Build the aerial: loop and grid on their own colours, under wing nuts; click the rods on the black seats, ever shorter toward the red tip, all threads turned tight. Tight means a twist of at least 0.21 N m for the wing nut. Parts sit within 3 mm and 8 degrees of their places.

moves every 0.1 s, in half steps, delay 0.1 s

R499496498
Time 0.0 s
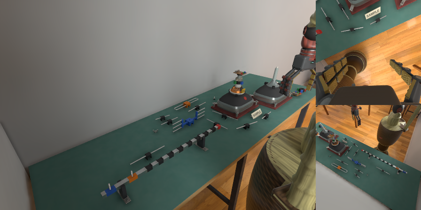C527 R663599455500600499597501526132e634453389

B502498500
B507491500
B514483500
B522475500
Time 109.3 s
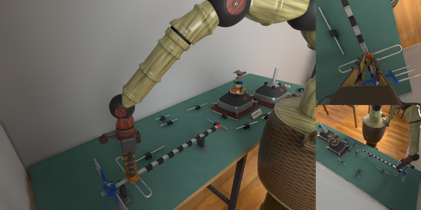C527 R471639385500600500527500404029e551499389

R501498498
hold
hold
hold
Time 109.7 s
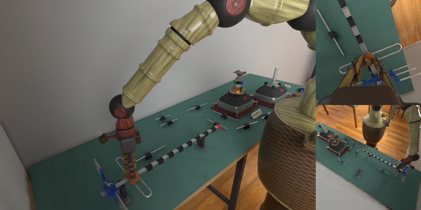C527 R471640384500600500527500404039e551499389

R503496499500454500500
R503496499502408501500
R503496499502392501500
R503496499500392500500
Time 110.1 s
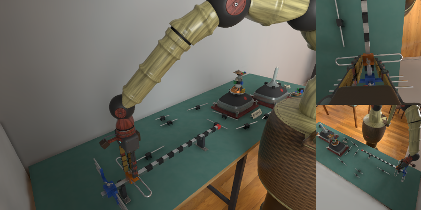C527 R471639384500600500573500432039e551499389

R504496500500392500500
R504496500500390500500
R503494499502390501500
R503496499502390501500
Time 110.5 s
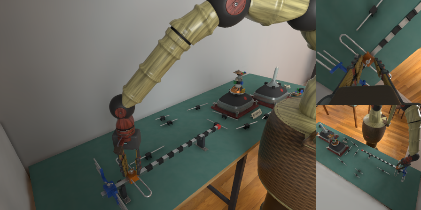C527 R471639385500600500600500508039e551499389

R503496499500390500500
R503496499500390500500
R502496501502390501500
R503496499502392501500
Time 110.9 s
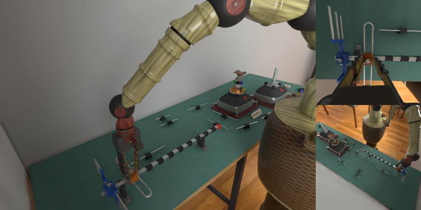C527 R471639385500600500561500579039e551499389

R504496498500392500500
R503496499500390500500
R503496502502390501500
R503496499502390501500
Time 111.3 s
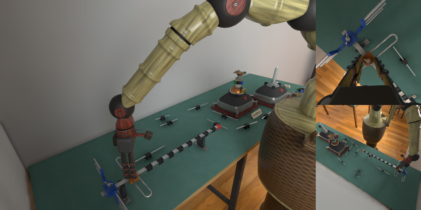C527 R471640385500600500483500598039e551499389

R503496499502390501500
R503496499502390501500
R503494499502392501500
R503494499502392501500
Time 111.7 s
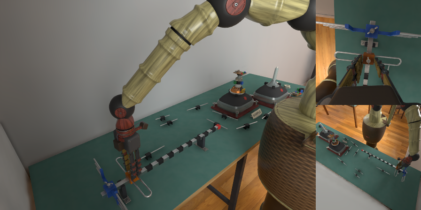C527 R471639385500600500416500554039e551499389

R503496499500390500500
R503498499501390498500
R503496499502390501500
R503496499502390501500
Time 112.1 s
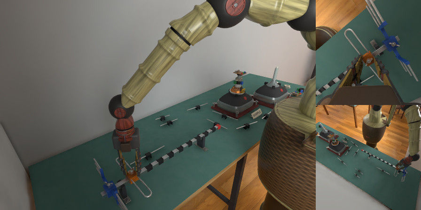C527 R471640385500600500404500473039e551500389

R504494500502392501500
R503496499500392500470
R503496499500390500500
R503496499500398500500
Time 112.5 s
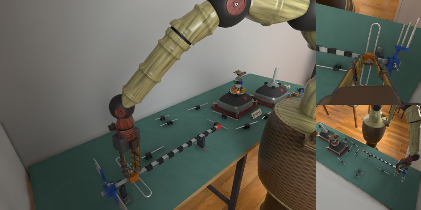C527 R471639385500600500455500411039e551499389

R503496499500436500500
hold
hold
hold
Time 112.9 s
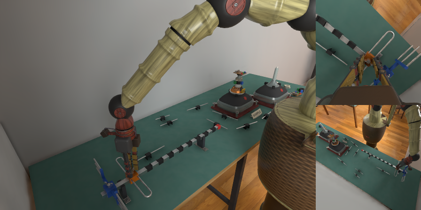C527 R471640385501600500482500402020e551500389

hold
R503494502502500501500
hold
hold
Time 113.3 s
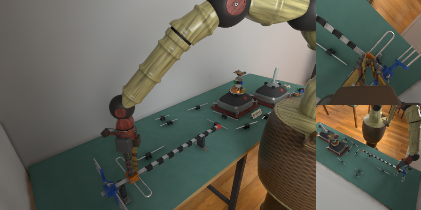C527 R471640384500600500482500402014e551499389

R503494502500546500500
R503494502500594500500
R503494502500610500500
R503494502500610500500
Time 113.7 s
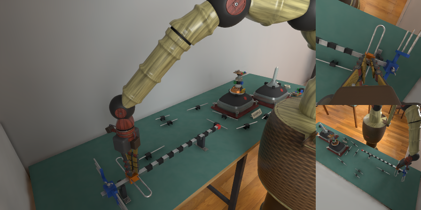C527 R471640384500600500434500425014e551499389

R503494502500612500500
R505494503498612499500
R505494503498612499500
R505494503499612497500
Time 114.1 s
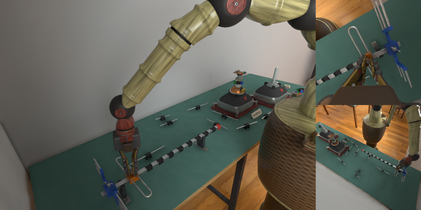C527 R471640384499600499400499499013e551499389

R506494501499612497500
R506494501499612497500
R508494502498612499500
R508494502498612499500
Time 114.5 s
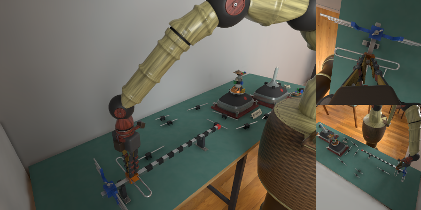C527 R471640384500600500432500573013e551499389

R506494501498612499500
R507494500499612497500
R507494500499612497500
R507494500498612499500
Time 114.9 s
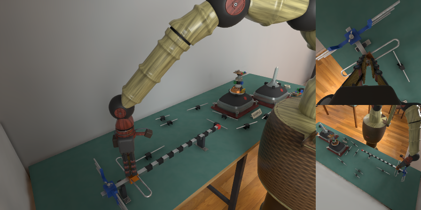C527 R471640384500600500508500600013e551499389

R507494500498612499500
R507494500498612499500
R505494499498612499500
R505494499500610500500
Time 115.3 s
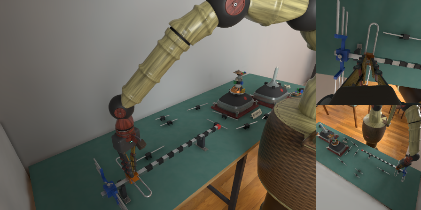C527 R471640384500600500580500561013e551499389

R504494500499610502500
R504494500499612502500
R504494500500612500500
R504494500498612499500
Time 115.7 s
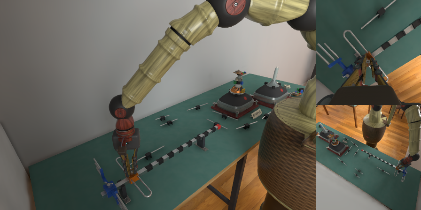C527 R471640384500600500598500483013e551499389

R504494500499612502500
R504494500500612500526
R504494500500612500500
R504494500500604500500
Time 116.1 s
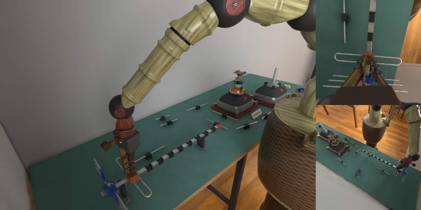C527 R471640384500600500553500415013e551499389

R506494501500566500500
hold
R503496499
hold
